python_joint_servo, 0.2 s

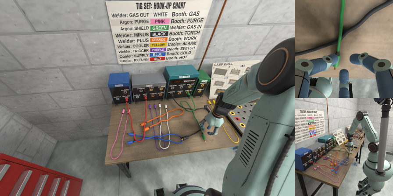R joints 32 24 119 3 35 83, 324 -223 56, -8 1 -100, -47 -88 3, 25, tips 0 -21 147, 18 10 147, -18 11 146. Torso joints 283. Base. Head -8 46. Camera 52 199 685, 69 -10 -72, -14 -99 0
arm.servo_j([0.558, 0.413, 2.082, 0.059, 0.606, 1.453])
arm.gripper.move(0.025)
arm.move_thumb(0.000, -0.021, 0.147)
arm.move_index(0.018, 0.010, 0.147)
arm.move_middle(-0.018, 0.011, 0.146)
torso.move(0.283)
base.move(0.000, 0.000, 0.000)
head.move(-0.138, 0.803)

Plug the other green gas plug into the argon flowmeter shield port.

arm.servo_j([0.544, 0.437, 2.088, 0.074, 0.574, 1.192])
arm.move_index(0.019, 0.011, 0.147)
